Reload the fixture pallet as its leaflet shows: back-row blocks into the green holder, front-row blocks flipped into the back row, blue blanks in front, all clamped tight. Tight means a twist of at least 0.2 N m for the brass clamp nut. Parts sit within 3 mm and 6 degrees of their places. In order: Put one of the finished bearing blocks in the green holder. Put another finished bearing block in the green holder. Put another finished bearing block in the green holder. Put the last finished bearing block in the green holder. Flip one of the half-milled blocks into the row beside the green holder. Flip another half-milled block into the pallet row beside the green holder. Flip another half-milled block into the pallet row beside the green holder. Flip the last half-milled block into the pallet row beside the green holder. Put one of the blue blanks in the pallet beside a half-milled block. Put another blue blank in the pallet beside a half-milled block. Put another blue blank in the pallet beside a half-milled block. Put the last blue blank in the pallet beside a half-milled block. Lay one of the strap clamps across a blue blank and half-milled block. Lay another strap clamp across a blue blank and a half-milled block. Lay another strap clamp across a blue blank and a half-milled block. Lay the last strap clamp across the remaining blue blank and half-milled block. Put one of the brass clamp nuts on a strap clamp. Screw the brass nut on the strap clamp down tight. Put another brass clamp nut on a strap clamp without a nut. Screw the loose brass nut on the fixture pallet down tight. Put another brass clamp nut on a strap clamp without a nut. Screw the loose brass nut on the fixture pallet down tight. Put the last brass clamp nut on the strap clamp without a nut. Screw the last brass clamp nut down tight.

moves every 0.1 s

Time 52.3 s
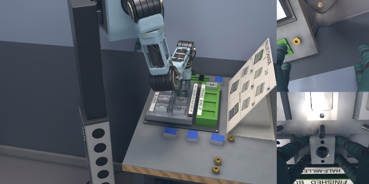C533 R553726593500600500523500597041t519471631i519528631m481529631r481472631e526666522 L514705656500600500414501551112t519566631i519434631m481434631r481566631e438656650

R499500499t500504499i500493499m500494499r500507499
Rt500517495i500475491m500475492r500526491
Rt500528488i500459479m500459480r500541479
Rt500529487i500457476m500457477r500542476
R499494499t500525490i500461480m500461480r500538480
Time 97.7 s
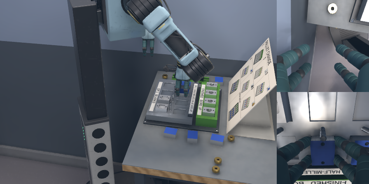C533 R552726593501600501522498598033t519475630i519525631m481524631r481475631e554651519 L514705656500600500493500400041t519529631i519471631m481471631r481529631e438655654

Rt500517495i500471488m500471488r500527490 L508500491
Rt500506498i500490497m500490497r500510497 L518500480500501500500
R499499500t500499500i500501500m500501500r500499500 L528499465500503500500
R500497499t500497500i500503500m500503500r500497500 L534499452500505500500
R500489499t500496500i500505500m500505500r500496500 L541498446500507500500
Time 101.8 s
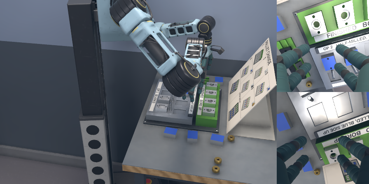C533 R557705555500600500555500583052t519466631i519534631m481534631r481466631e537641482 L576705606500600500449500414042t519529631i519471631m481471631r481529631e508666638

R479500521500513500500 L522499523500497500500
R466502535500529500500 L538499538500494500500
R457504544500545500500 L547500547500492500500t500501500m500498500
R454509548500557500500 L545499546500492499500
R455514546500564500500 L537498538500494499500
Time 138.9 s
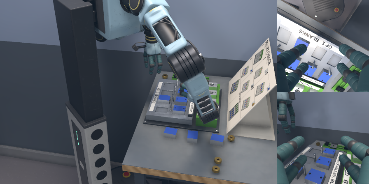C533 R557697564484500599599500516058t519462631i519537631m481537631r481463631e540630483 L518696597501600499473501596052t519534631i519466631m481466631r481534631e460668641

R486505484495499479500t500515498i500478496m500478496r500522496 L489506528500497500500
R482506478491497462500t500507500i500489499m500489499r500511499 L482511546500493500500
R480506477488494449500t500499500i500504500m500504500r500497500 L476514559501489500500
R481505479485490441500t500494501 L473516567501487500500
R482504481485485437500 L473516569501486500500
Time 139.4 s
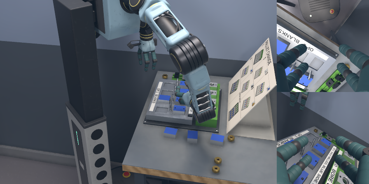C533 R552699556485519597585452523047t519468631i519530630m481530631r481470630e541618480 L510701614501600499463501593052t519534631i519466631m481466631r481534631e447667653

R484504483484480437500r500496501 L477514560501489500500
R485504484484476437500 L483511547
R486504484484472439500 L489506529
R486505484483469441500 L494503515
R486505485483465443500
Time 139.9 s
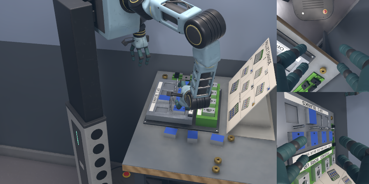C533 R547702549486547587517415549052t519466631i519534631m481534631r481466631e553600484 L503705631501600499454501589052t519534631i519466631m481466631r481534631e434662663

R486505486483462446500
R486505486482458448500
R487506487482455452500
R488506489483455457500
R490506490484457463500
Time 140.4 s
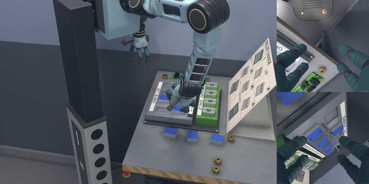C533 R542705542490576564424452544052t519466631i519534631m481534631r481466631e553591485 L503705632501600500454500589052t519534631i519466631m481466631r481534631e434662663

R491506491485459469500
R491506493487463475500
R490506495488466479500
R491506496489467481500
R492508495487462480500
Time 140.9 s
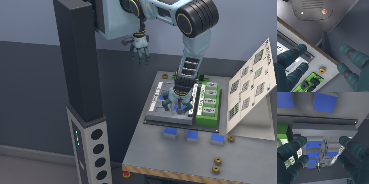C533 R539708538492589545400491501052t519466631i519534631m481534631r481466631e544591479 L503705632501600500454500589052t519534631i519466631m481466631r481534631e434662663

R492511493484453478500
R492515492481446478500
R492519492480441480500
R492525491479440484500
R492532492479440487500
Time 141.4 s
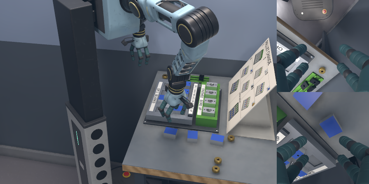C533 R536714534496598521421510439052t519466631i519534631m481534631r481466631e546600480 L503705632501600500454500589052t519534631i519466631m481466631r481534631e434662663

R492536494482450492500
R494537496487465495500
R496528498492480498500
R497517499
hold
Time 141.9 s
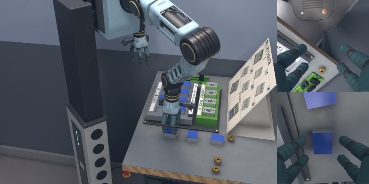C533 R535728532500600500468500405052t519466631i519534631m481534631r481466631e549616484 L503705632501600500454500589052t519534631i519466631m481466631r481534631e434662663

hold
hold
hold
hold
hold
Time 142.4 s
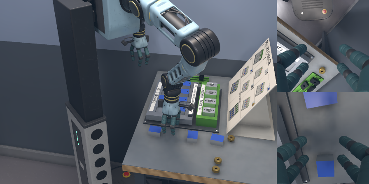C533 R534729531500600500469500405052t519466631i519534631m481534631r481466631e549616484 L503705632501600500454500589052t519534631i519466631m481466631r481534631e434662663

R490496503500499500500
R481493505500498500500
R468492508500497500500
R461495510500495500500
R463501510500495500500
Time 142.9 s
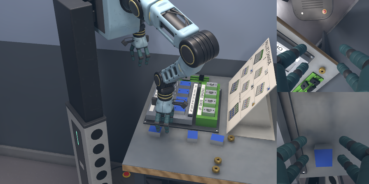C533 R526727533500600500472500404052t519466631i519534631m481534631r481466631e549618484 L503705632501600500454500589052t519534631i519466631m481466631r481534631e434662663

R472506508
R483507505500498500500
hold
hold
hold
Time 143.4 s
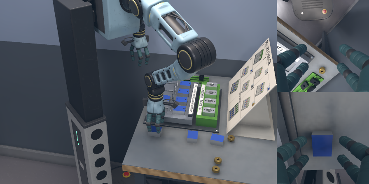C533 R519729535500600500475500403052t519466631i519534631m481534631r481466631e548624485 L503705632501600500454501589052t519534631i519466631m481466631r481534631e434662663

hold
R497505501
R496511502e502510506
R496516502
R498517501
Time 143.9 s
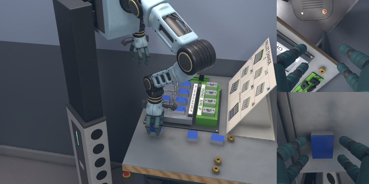C533 R518733535500600500475500403052t519466631i519534631m481534631r481466631e548626487 L503705632501600500454500589052t519534631i519466631m481466631r481534631e434662663

R498513500
R499507500
hold
hold
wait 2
R499500500t500505500i500494500m500494500r500505500
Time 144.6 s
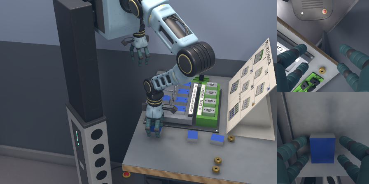C533 R518735535500600500475500403052t519466631i519534631m481534631r481466631e548628488 L503705632501600500454500589052t519534631i519466631m481466631r481534631e434662663

Ri500490500m500490500
R499501500t500505500i500495500m500495500r500505500
Rt500505500i500495500m500495500r500505500
Rt500505500i500496500m500497500r500506500
Rt500504499i500494499m500493499r500507498
Rt500516495i500475491m500475491r500525491
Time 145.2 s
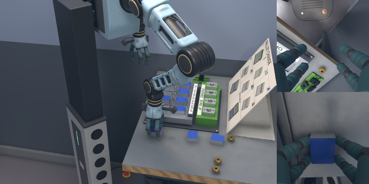C533 R518736535500600500475500403036t519474631i519526631m481526631r481474631e548629488 L503705632501600500454501589052t519534631i519466631m481466631r481534631e434662663

R499498500t500527488i500459479m500459479r500540479
R499492500t500529487i500457476m500457476r500542477
R501483500t500526489i500460479m500460479r500539480
R509469501t500524490i500461480m500462480r500537481
R520457501t500523491i500463481m500463481r500536482
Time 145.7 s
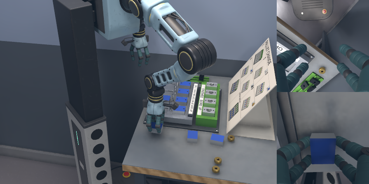C533 R520729535500600500475500403033t519476630i519525630m481525631r481475630e548625486 L503705632501600500454500589052t519534631i519466631m481466631r481534631e434662663

R535450503i500463482m500464482r500535483
R547448507t499522491i500464482
R552451515501499500500r500534484
R549457525501498500500
R531468538i500463482m500463482r500535484
